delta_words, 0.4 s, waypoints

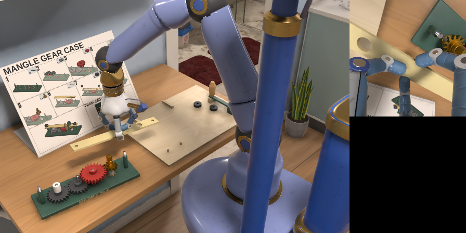R -179 747 975, 2 100 0, -80 2 -60, 22, tips 0 -11 127, 23 8 131, -22 6 131. Base. Camera 843, -1 58 82, 100 1 0

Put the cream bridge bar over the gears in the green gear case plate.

R left 58 up 1 near 94 tipaway 1 tipright 2 close 14t500500501i485497492m515498491 B500500500
